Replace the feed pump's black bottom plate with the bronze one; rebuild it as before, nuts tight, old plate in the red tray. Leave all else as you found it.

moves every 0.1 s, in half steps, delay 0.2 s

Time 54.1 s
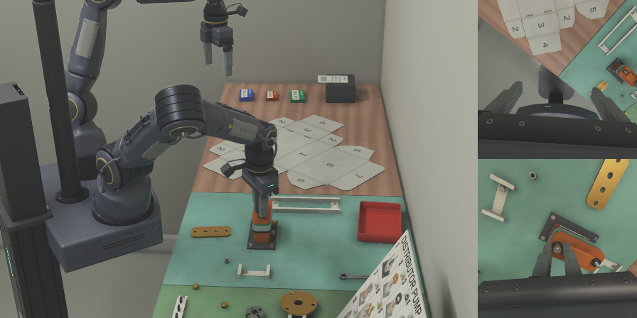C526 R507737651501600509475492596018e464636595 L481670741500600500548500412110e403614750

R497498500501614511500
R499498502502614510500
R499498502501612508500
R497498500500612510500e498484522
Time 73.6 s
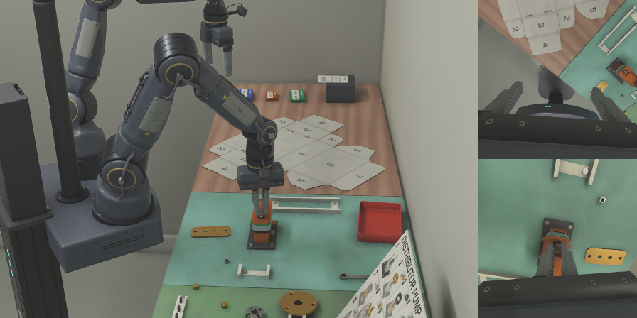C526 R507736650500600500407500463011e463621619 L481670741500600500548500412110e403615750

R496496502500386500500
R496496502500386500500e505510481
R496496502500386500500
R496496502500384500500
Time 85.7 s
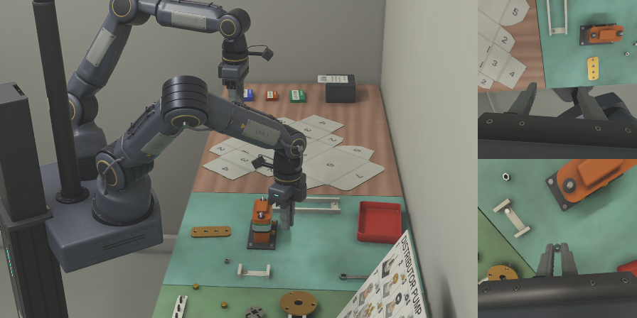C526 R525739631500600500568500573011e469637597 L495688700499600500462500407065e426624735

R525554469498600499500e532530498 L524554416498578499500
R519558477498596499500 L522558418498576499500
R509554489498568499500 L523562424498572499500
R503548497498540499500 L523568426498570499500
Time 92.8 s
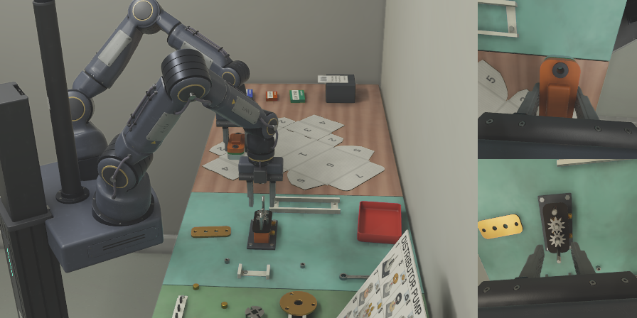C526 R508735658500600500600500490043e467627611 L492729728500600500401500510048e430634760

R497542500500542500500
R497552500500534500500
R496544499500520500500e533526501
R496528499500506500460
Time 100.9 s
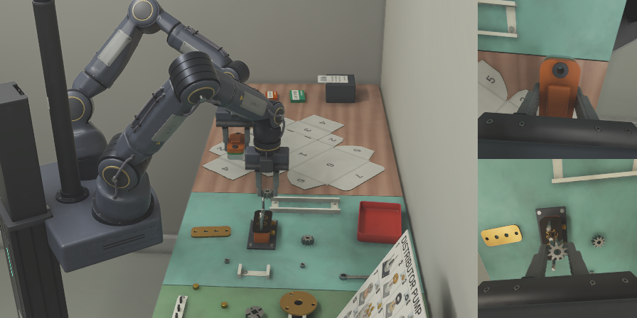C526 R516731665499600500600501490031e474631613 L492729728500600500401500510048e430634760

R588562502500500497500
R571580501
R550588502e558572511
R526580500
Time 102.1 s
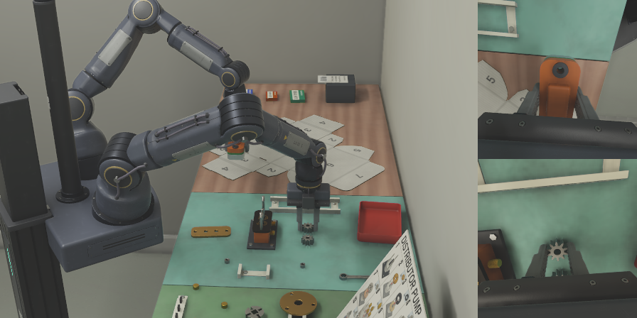C526 R539759665500600500600500490043e496655618 L492729728500600500401500510048e430634760

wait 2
R497480500
R494456501500500500521
R488428498
R478410498
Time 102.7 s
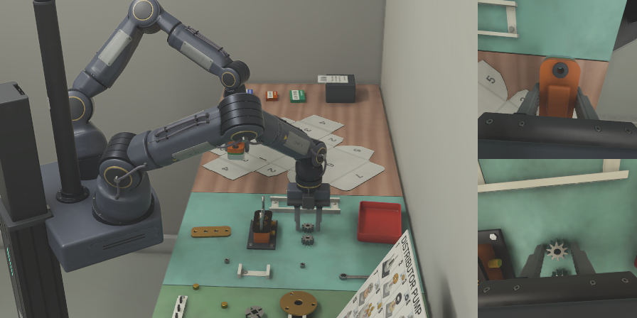C526 R539757665500600500600500490043e494652618 L493729728500600500401500510048e430634760

R457404496
R434410493e435434481
R414430489e429438479
R401450489e426440484
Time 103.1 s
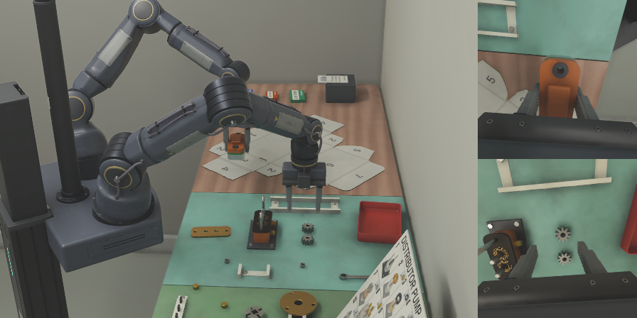C526 R533738665500600500600500490064e483639615 L492729728500600500401500510048e430634760

R401484489e438452491
R411512490e458470495
R444522493
R476520498
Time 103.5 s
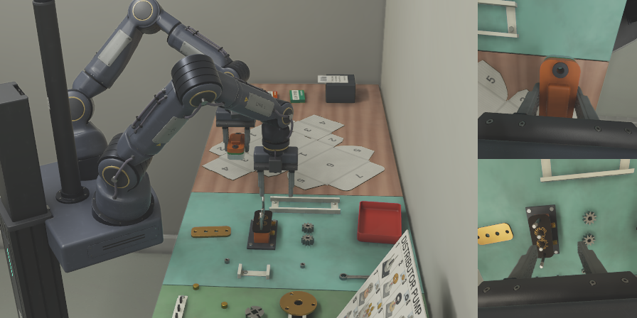C526 R513731662500600500600500490064e470628612 L492729728500600500401500510048e430634760

R494512501
hold
hold
hold
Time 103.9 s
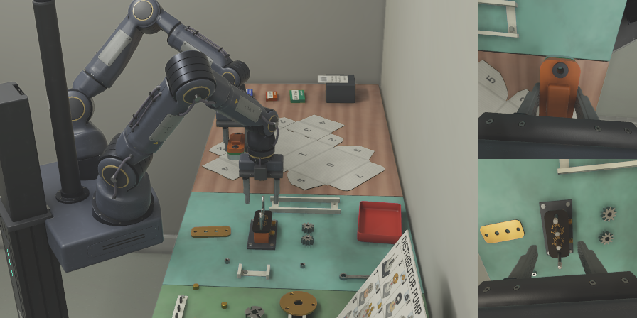C526 R508735661500600500600500490064e470628612 L493729728500600500401500510048e430634760

R499512502
R499530502
R497550500
R497562500
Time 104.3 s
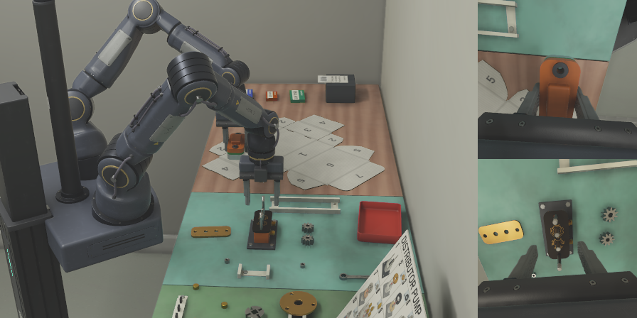C526 R508738661500600500600500490064e472630612 L492729728500600500401500510048e430634760

R497552500
R496532502
R497514500
hold
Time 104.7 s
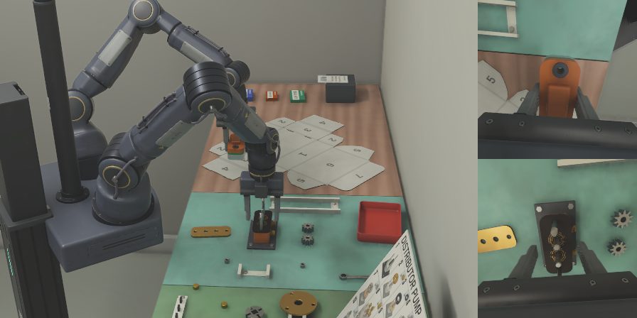C526 R508749661499600500600501490064e479635613 L493729728500600500401500510048e430634760

hold
R497498500498500499460
R496498502498500499460
R496498502500500500460
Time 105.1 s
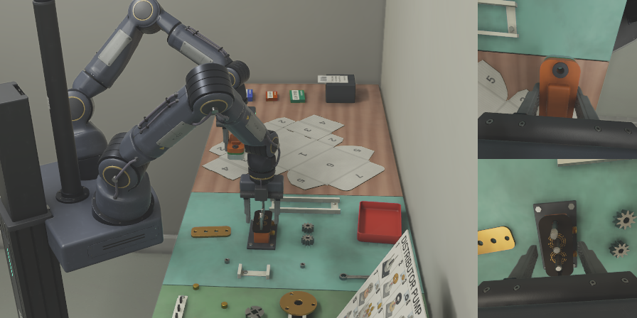C526 R508750661500600500600500490064e480636613 L492729728500600500401500510048e430634760

hold
hold
R499498502500500500460
R497498500500500500490
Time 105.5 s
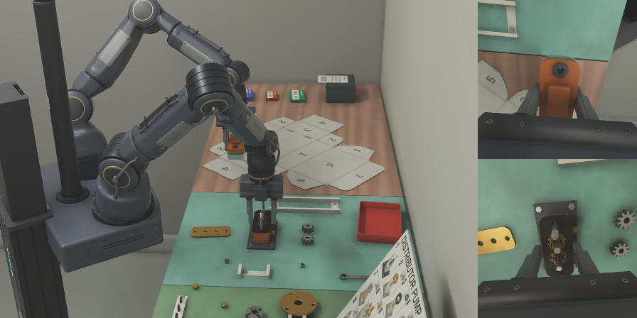C526 R508750661500600500600500490048e480636613 L492729728500600500401500510048e430634760

R497498500500500500490
R497498500500500500490
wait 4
R497480500
R497460500
R497442500
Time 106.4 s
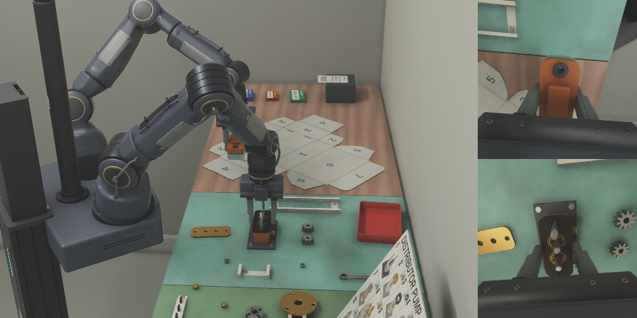C526 R508748661499600500600501490048e479635613 L493729728500600500401500510048e430634760

R499434502
R502436501e465478495
R512442502e475486496
R546460501500500497500e507506498
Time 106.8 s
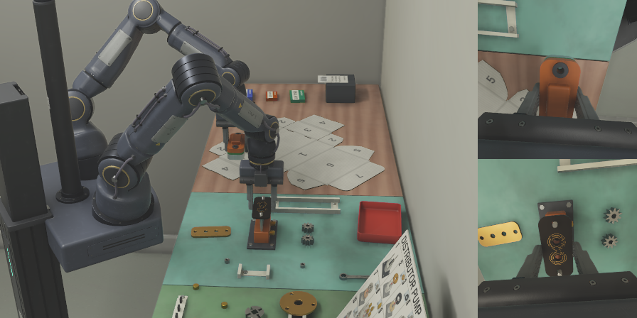C526 R509736661499600500600501490048e471629612 L492729728500600500401500510048e430634760

R581478501
R601494502500502497500
R613500503
R611504502498502496500
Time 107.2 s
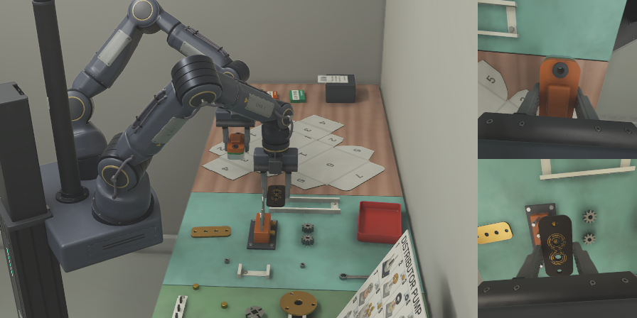C526 R524731662500600500599500490048e476633612 L492729728500600500401500510048e430634760

R614508502499504494500
R613510503499504494500
R611512502499504494500
R610516504498504493500e558572539
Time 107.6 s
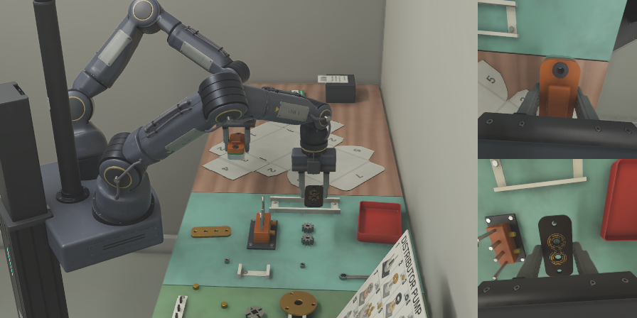C526 R549733663502600499599498487048e490645617 L492729728500600500401500510048e430634760

R613520503498504493500
R610524504499502494500
R603528503499502494500
R591536502499502494500
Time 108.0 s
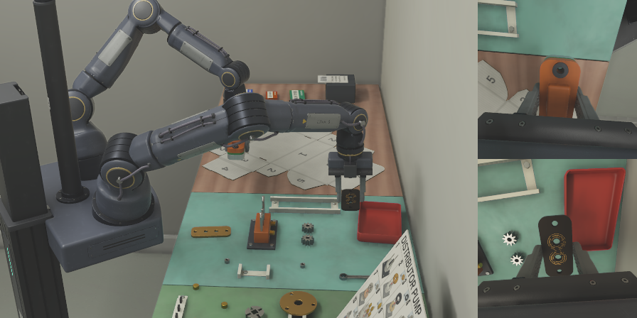C526 R572737663505600499599495485048e501661628 L493729728500600500401500510048e430634760

R570538502499502494500
R540532501499502494500
R514520501
R503506500
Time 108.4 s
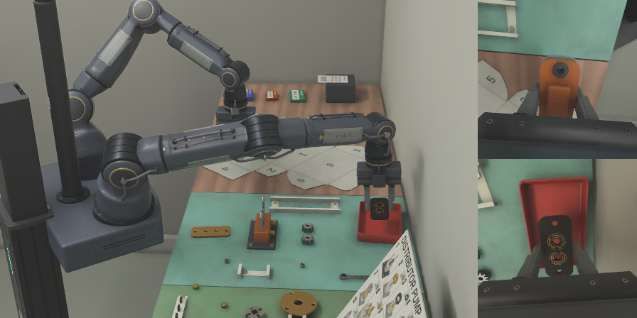C526 R588746664508600499598492483048e508679642 L493729728500600500401500510048e430634760

hold
hold
R494496501
hold
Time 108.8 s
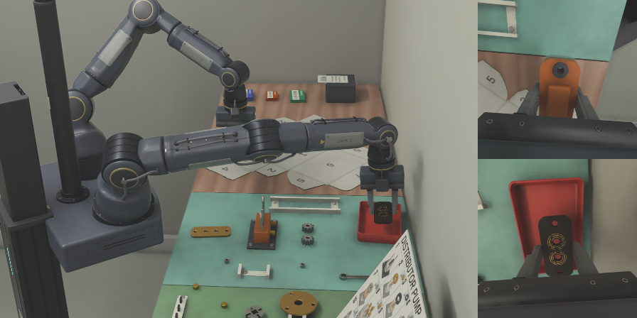C526 R589747664508600499598491483048e508681643 L492729728500600500401500510048e430634760

hold
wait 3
R493496502
hold
hold
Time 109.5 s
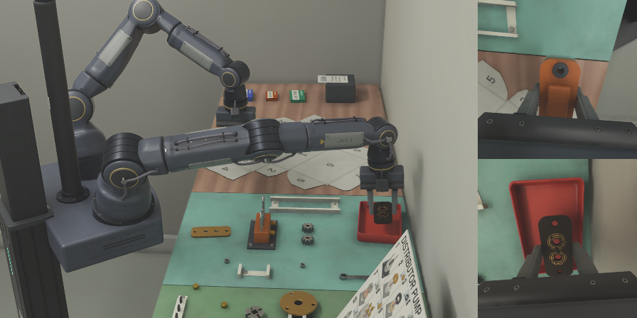C526 R589747664508600499598491483048e508680643 L492729728500600500401500510048e430634760

hold
R492506504500500503500
R488518506501500506500
R488530506
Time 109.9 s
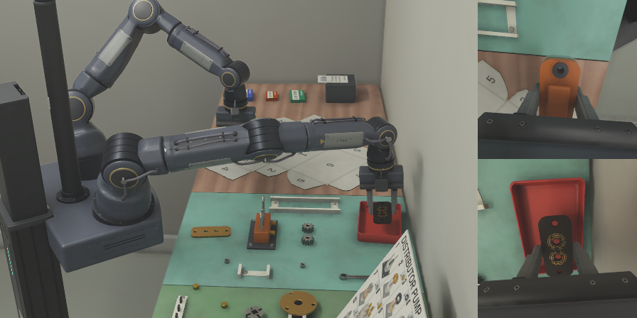C526 R588747664508600499598492483048e508681643 L492729728500600500401500510048e430634760

R492536501
R494534501
R496528502
R497516500
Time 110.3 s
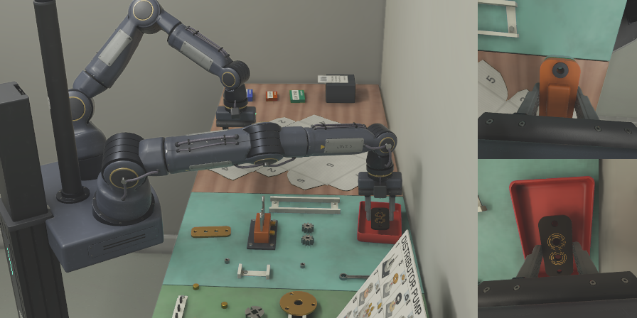C526 R587755665506600499598494483048e509685644 L492729728500600500401500510048e430634760

R496510499500500500510
R494502501500500500506
hold
hold
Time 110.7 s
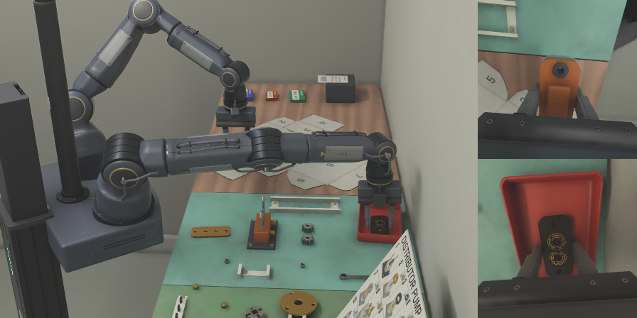C526 R587759665506600499598494483048e509687645 L492729728500600500401500510048e430634760

hold
hold
hold
hold
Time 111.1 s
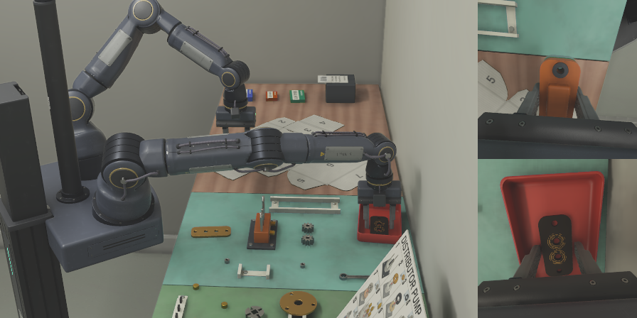C526 R587759665506600499598494483054e509687645 L492729728500600500401500510048e430634760

R496478499
R496460499
R492444501
R483442502500502500510
R465446502500504500500
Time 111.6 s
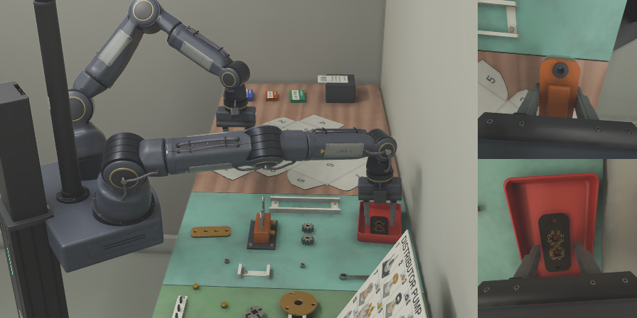C526 R587753665506600499598494483054e508683644 L492729728500600500401500510048e430634760

R442462502500506500500e480432435
R428468501500510500500e473430432
R411468503503518500500e463420437
R397468504502526501500
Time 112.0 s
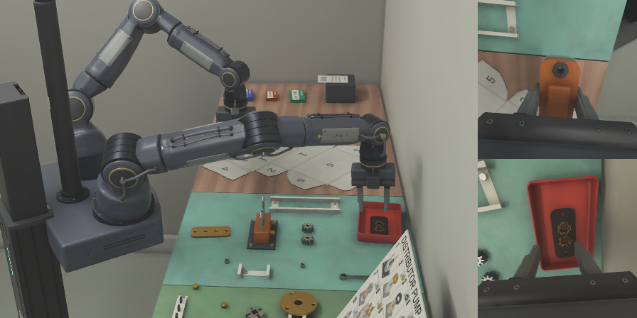C526 R579744665506600499598494480063e504667631 L492729728500600500401500510048e430634760

R387470504503532503500
R384472504503536503500
R384476504503542503500
R385478505502544504500
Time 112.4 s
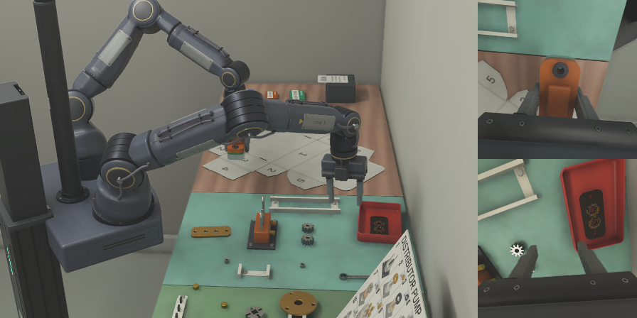C526 R558738665506600499592494461064e493648621 L492729728500600500401500510048e430634760

R385480505502548504500
R387482504503550503500e443444490
R387486504503550503500e442450492
R383488506502552504500
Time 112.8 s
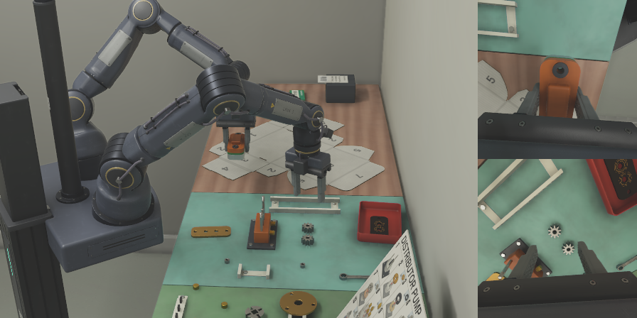C526 R534733665504600499574496433064e480634618 L492729728500600500401500510048e430634760

R385492505502550504500
R385498505503550503500
R384504504503548503500
R385510505500544503500
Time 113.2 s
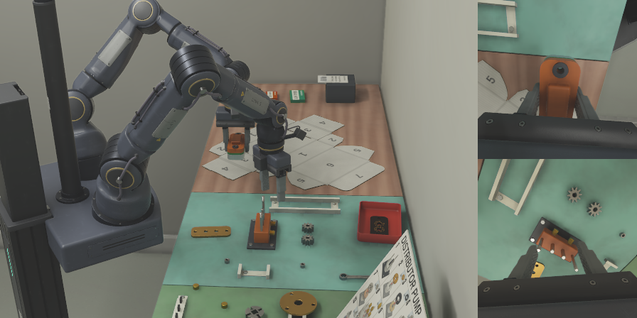C526 R510732665502600499544498410064e467624618 L492729728500600500401500510048e430634760

R387522504500540503500
R397536504500534503500
R412554504500530503500
R429568502502524501500
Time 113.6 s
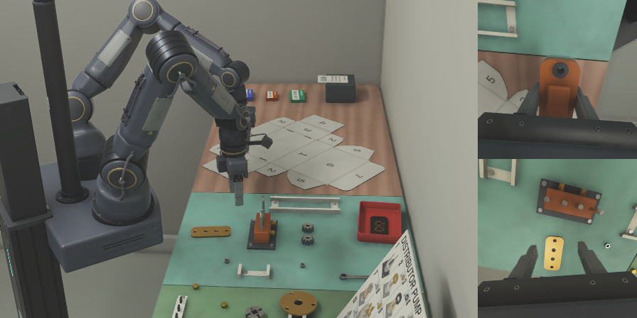C526 R486735666501600500514499401064e459619620 L492729728500600500401500510048e430634760

R458562502502516501500e562528525
R479544501502510501500
R492524501
R497506500500502500500
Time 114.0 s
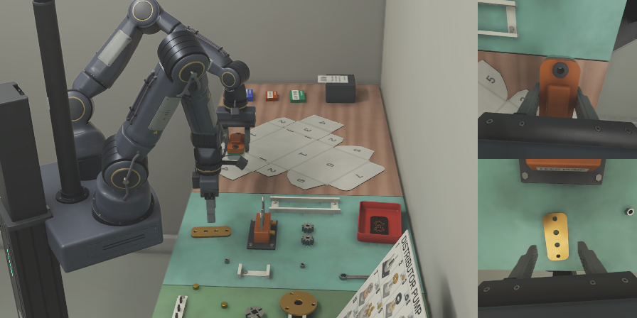C526 R474748666500600500499500400064e470624626 L492729728500600500401500510048e430634760

hold
hold
hold
hold
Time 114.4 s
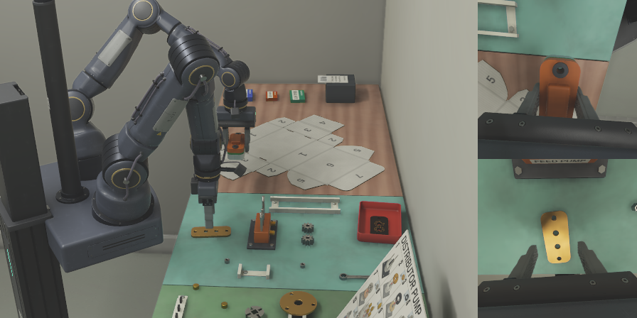C526 R474750666500600500497500400064e471624626 L492729728500600500401500510048e430634760

hold
R500500500
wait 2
R497500500
R496508502500498500500
R496518502500496500500
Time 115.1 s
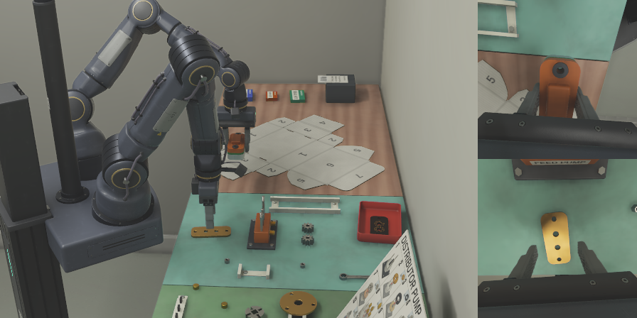C526 R474750666500600500497500400064e471624626 L492729728500600500401500510048e430634760

R499530502498496499500
R499538502500496500500
R497534500
R497522500
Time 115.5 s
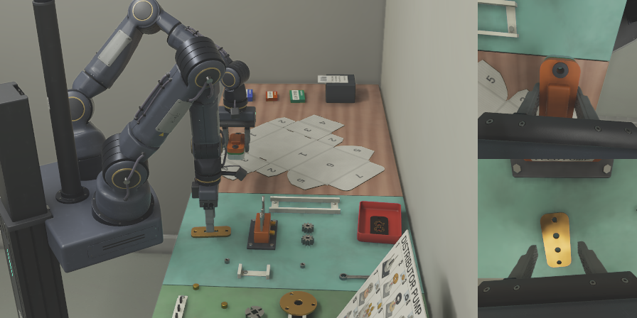C526 R474756666500600500500500400064e478628631 L492729728500600500401500510048e430634760

hold
R496500502
hold
R497500500500500500460
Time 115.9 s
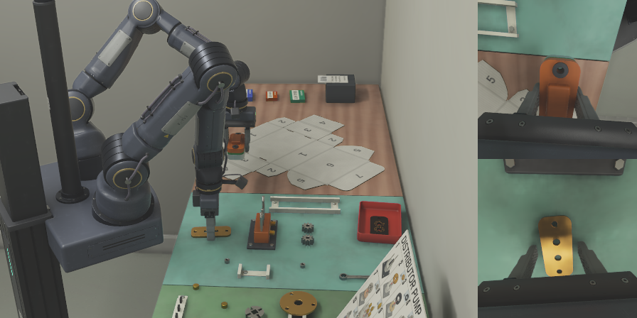C526 R474760666499600500500500400064e481631633 L492729728500600500401500510048e430634760

R497500500500500500460
R497500500500500500460
R497498500498500499460
R497498500498500499490
